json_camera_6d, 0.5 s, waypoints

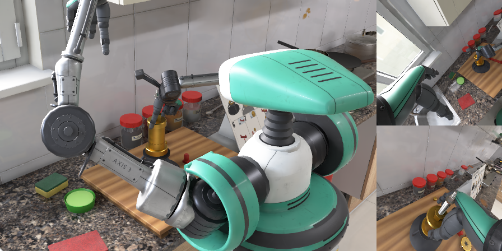R -105 -22 1564, -35 78 51, 26 -44 86, 75, tips 15 1 124, 24 90 126, 7 91 126, -10 42 59, -22 40 53. L -206 -189 1064, -3 88 48, 48 43 -77, 96, tips 15 12 123, 21 -106 124, 4 -106 125, -13 -107 122, -28 -104 102. Base. Camera 972, 4 -88 -47
{"right": {"position": [-0.105, -0.022, 1.564], "rotation": [-0.900, -0.433, 0.047, 0.259, -0.444, 0.858], "gripper": 0.075, "thumb": [0.015, 0.001, 0.124], "index": [0.024, 0.090, 0.126], "middle": [0.007, 0.091, 0.126], "ring": [-0.010, 0.042, 0.059], "little": [-0.022, 0.040, 0.053]}, "left": {"position": [-0.206, -0.189, 1.064], "rotation": [0.879, -0.203, 0.431, 0.476, 0.431, -0.767], "gripper": 0.096, "thumb": [0.015, 0.012, 0.123], "index": [0.021, -0.106, 0.124], "middle": [0.004, -0.106, 0.125], "ring": [-0.013, -0.107, 0.122], "little": [-0.028, -0.104, 0.102]}, "base": [0.000, 0.000, 0.000]}

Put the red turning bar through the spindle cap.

{"right": {"position": [-0.105, -0.040, 1.554], "rotation": [-0.900, -0.433, 0.047, 0.258, -0.444, 0.858], "gripper": 0.075, "thumb": [0.015, 0.002, 0.124], "index": [0.024, 0.091, 0.126], "middle": [0.007, 0.092, 0.126], "ring": [-0.010, 0.040, 0.066], "little": [-0.021, 0.039, 0.059]}, "left": {"position": [-0.206, -0.189, 1.064], "rotation": [0.879, -0.203, 0.431, 0.476, 0.431, -0.767], "gripper": 0.096, "thumb": [0.015, 0.012, 0.123], "index": [0.021, -0.106, 0.124], "middle": [0.004, -0.106, 0.125], "ring": [-0.013, -0.107, 0.122], "little": [-0.028, -0.104, 0.102]}, "base": [0.000, 0.000, 0.000]}
